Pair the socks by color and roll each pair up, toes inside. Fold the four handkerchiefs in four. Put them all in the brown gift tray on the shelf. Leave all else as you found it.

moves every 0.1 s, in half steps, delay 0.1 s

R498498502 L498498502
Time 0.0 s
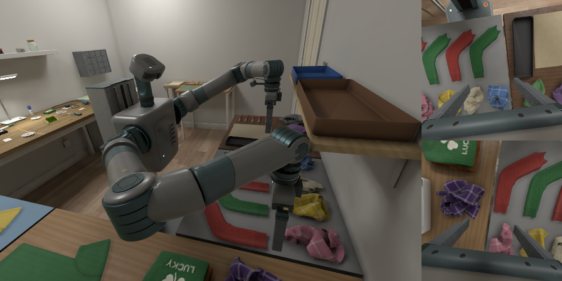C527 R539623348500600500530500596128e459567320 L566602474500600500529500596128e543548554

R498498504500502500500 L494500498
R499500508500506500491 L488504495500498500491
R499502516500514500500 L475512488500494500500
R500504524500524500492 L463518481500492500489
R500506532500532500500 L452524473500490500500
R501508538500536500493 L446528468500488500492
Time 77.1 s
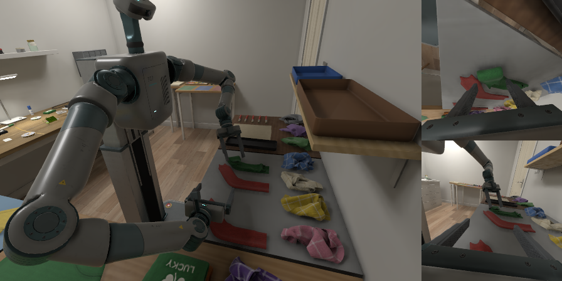C527 R499636408529521594596500471127e415575315 L526646474519574435596500528081e524567596

L500508498494500498500e471534514
L500504498496500498500
hold
hold
hold
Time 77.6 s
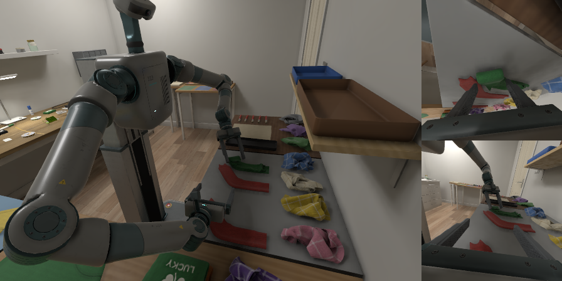C527 R499636408529521594596500471127e415575315 L527648473519571432596500528081e520571598

hold
L498498502498500500460
L498498502498500500460
L498500502500500500460
L498498500500500500490
L498498500500500500493
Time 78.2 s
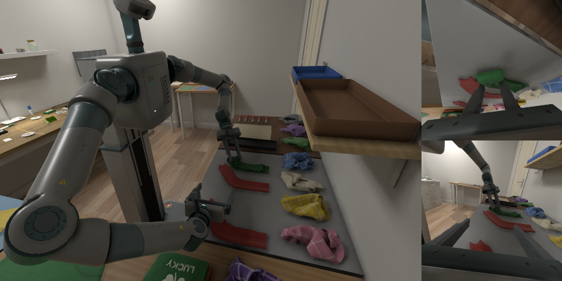C527 R499636408529521594596500471127e415575315 L527648473519571432596500528041e519571599

hold
hold
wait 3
L500498500504500500503
L500498500510500501500e513502485
L500496500518500505500
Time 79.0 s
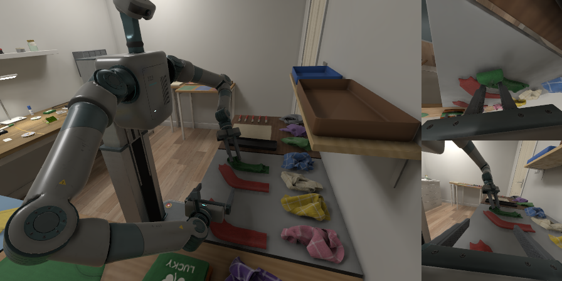C527 R499636408529521594596500471127e415575315 L527648473519571433596500528037e520571598

L498494500525500508497
L498490500531500510500
L496492500535500510500
L498492502539500509500
L498492502539500509500
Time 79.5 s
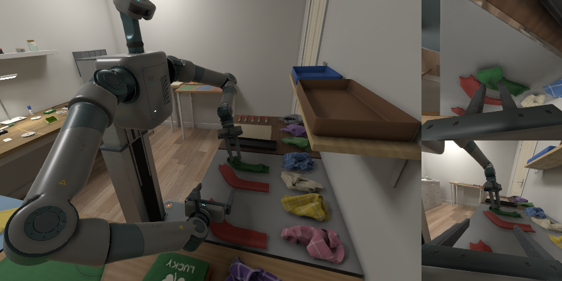C527 R499636408529521594596500471127e415575315 L527647473515585449596500528034e531567586

L498492502539500509500
L498494502537498511500
L498494502537498511500
L498494502537500511500
L498494502537500511500
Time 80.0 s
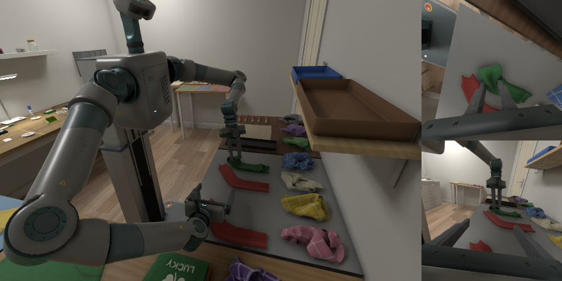C527 R499636408529521594596500471127e415575315 L527646473507597475596500529034e543561568

L498494502537500511500
L498494502537500509500
L498494502537500509500
L498494502537498509500
L498494502537498511500
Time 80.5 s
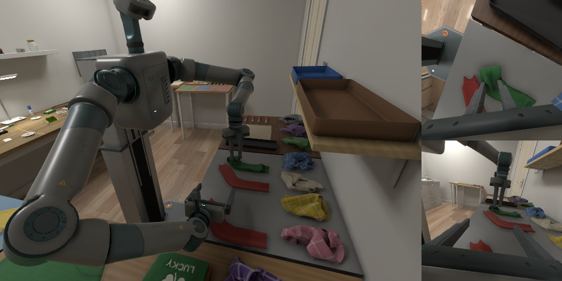C527 R499636408529521594596500471127e415575315 L527645473499600503596500529034e550556548

L498496502537498511500
L498496502537498511500
L500496500537498511500
L500498500537498511500
L500498500535498512500
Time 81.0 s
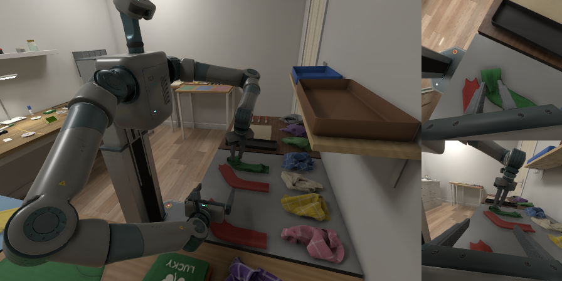C527 R499636408529521594596500471127e415575315 L527644473490594531595500530034e552556529

L498498500535498512500
L498498500535498510500
L498500500537498509500e488510415
L500500500537498511500e486504411
L500500498535498512500e483498409
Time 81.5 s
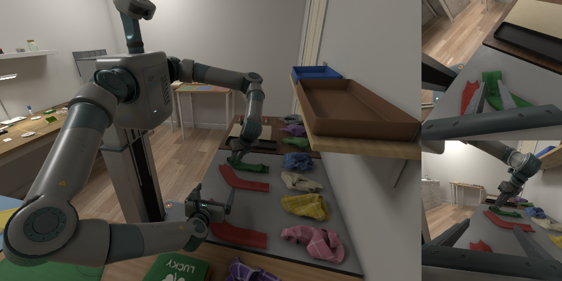C527 R499636408529521594596500471127e415575315 L527644473481581556595500532034e550558511

L502502496535496512500
L502504496535496512500e474512412
L500506496535494512500e467518410
L502506494533494512500
L502506494533494512500
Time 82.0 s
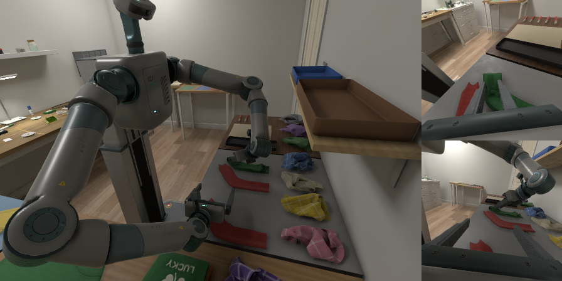C527 R499636408529521594596500471127e415575315 L527645471472560574593500535034e545560492

L500508494531494512500
L498506496525496508500e460534441
L498502498516498505500e470514450
hold
L500498502
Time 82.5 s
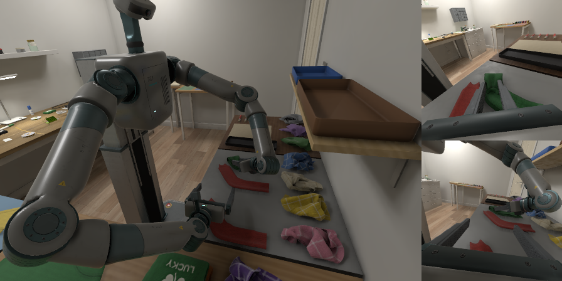C527 R499636408529521594596500471127e415575315 L527646470465543583592500539034e538567481

hold
hold
hold
L498498502500500500504
hold
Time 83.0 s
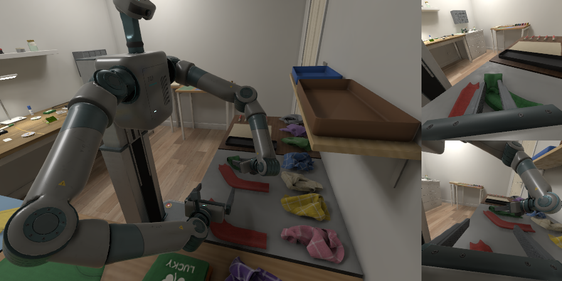C527 R499636408529521594596500471127e415575315 L528647470465542584592499539034e537567481

hold
hold
L498498502500500500513
hold
L498496502498500500511
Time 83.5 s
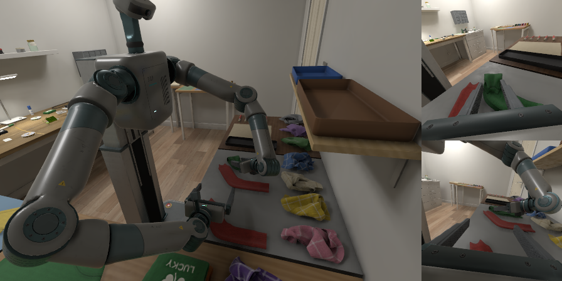C527 R499636408529521594596500471127e415575315 L528646470465542584592499539051e537567480

L498494502496500498500
L498490502490498497505
L500484502483496491500
L500476504475492488505
L498472504467490486500
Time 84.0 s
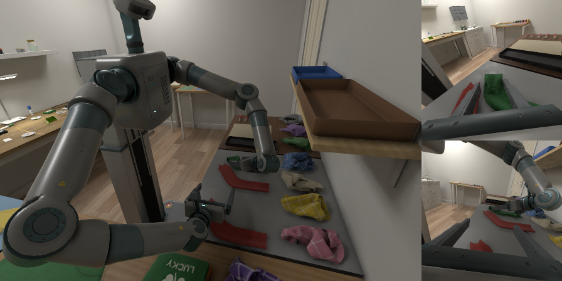C527 R499636408529521594596500471127e415575315 L528645470465549580592499540072e542561486

L498470504465488484504
L498472502465486482500
L498476504469484482500e531442574
L496484506473478482500e525454572
L495490508477472482504e521462571
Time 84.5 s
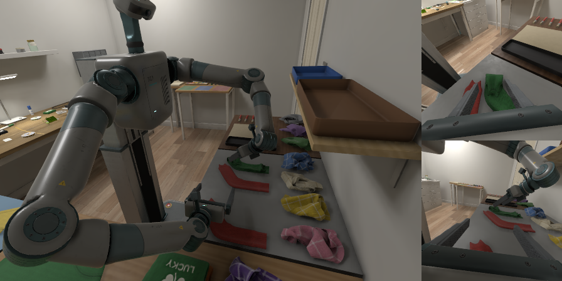C527 R499636408529521594596500471127e415575315 L528639470467571562587498549076e551546504

L495496510481470481500
L497496512481468481500
L497496512481468481500
L497498512481468481504
L497500512483468481500
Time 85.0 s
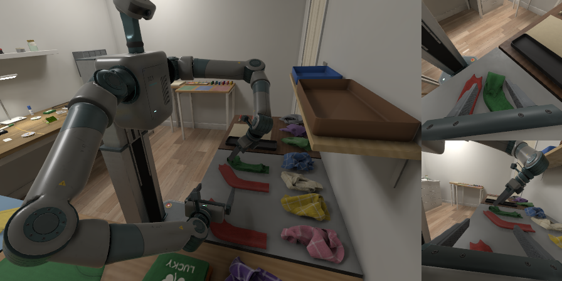C527 R499636408529521594596500471127e415575315 L527638472467585542573495568084e554540521

L497500510483468481500
L497498510482468479500
L497496510480468479505
L495498512480468479500
L495498512481468481500e497482564
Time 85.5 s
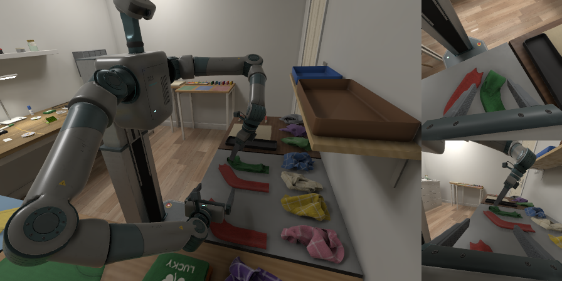C527 R499636408529521594596500471127e415575315 L526638474473594522553496584089e554536537

L495498510483468483500e494486557
L497498508485466483500
L498502506489464485500
L498502504491464487503
L498504502493462488500
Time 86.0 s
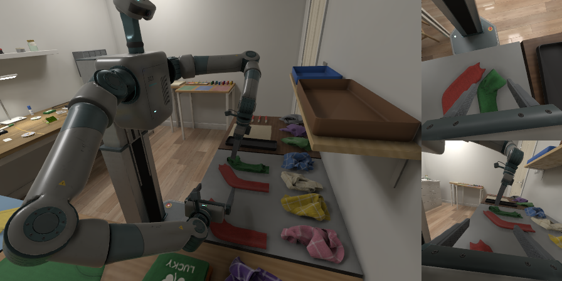C527 R498636408529521594596500471127e415575315 L526638476483598505529501596089e553534548

L498504502493462488500
L498504502493460488500
L498504502493460488500
L498504502493460488500
L500504502493462488500e495514516
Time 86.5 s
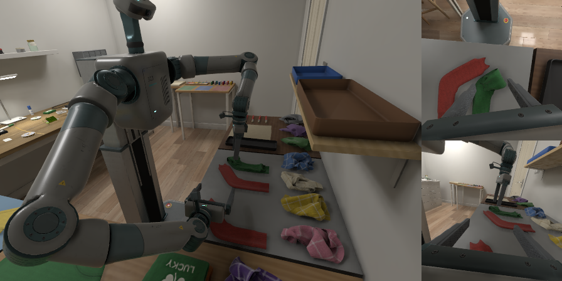C527 R499636408529521594596500471127e415575315 L526640476492600496500504600092e551537554

L500504502493464488500
L498502502493466488500
L498502502495472490500
L498500500496480494500
hold
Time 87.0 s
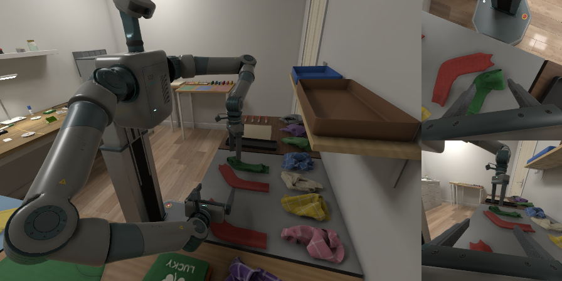C527 R499636408529521594596500471127e415575315 L526640476502600490475510596092e551540556

hold
hold
L498506504
L498512504502500498503
L498524506
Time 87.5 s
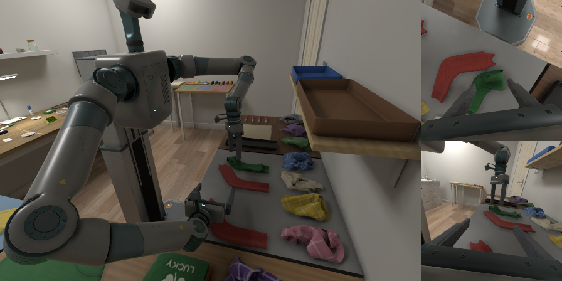C527 R499636408529521594596500471127e415575315 L526641476502599490472511595093e550542557

L498534504504498500500
L496538506
L498536504
L498530504
L498524502
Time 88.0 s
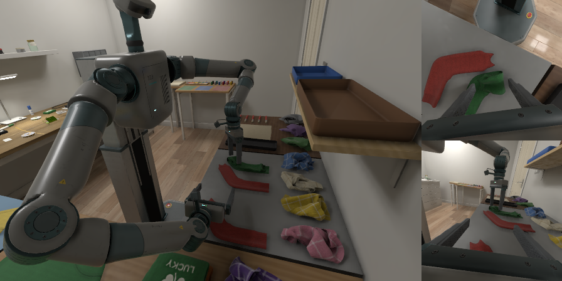C527 R499636408529521594596500471127e415575315 L526649476503600492471509595095e550547555

L498516502
L498510502
hold
hold
hold
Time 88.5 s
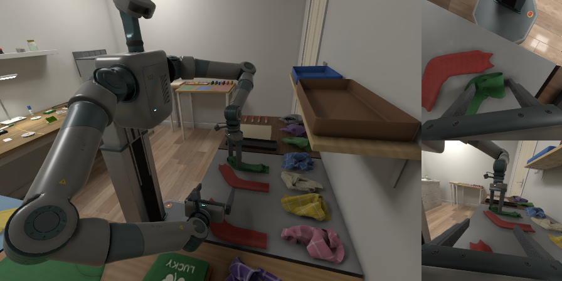C527 R499636408529521594596500471127e415575315 L526652477503600492471509595095e550549555

L498498504500500500497
hold
L497498508498500498492
L497498510498500498484
L495500512
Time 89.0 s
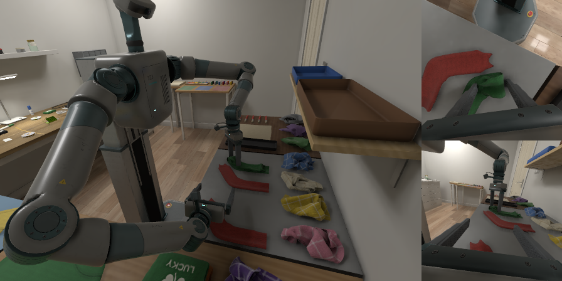C527 R499636408529521594596500471127e415575315 L525652477503600491471509595076e550549556

L497498512496500500490
L495498512496500500492
L495498512496500498493
L495498510496500498500
L497498510496500498492
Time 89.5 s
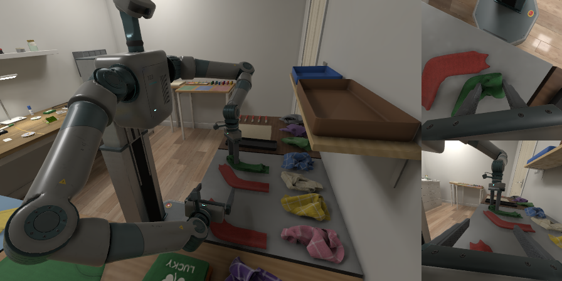C527 R499636408529521594596500471127e415575315 L525652480504599489471512595059e549549559

L497498510494500498500
L495498512494500498494
L495500512492500499500
L495500512492500499492
L497500510492500497500e492498525
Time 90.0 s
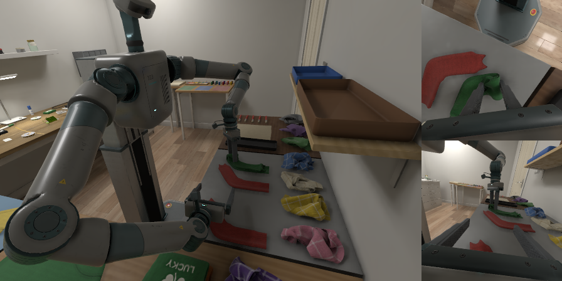C527 R499636408529521594596500471127e415575315 L524652482505599484472517594037e546551566

L497498510492500497493e492496523
L497496510494500496500e492498525
L495498512494500498497
L495498510494500498500
hold
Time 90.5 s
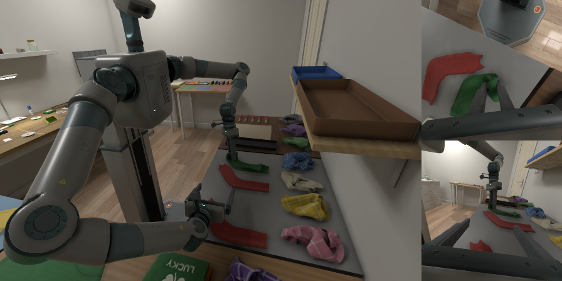C527 R499636408529521594596500471127e415575315 L523651484507597478472523593027e544551572

hold
L498500502498500500500
hold
hold
hold
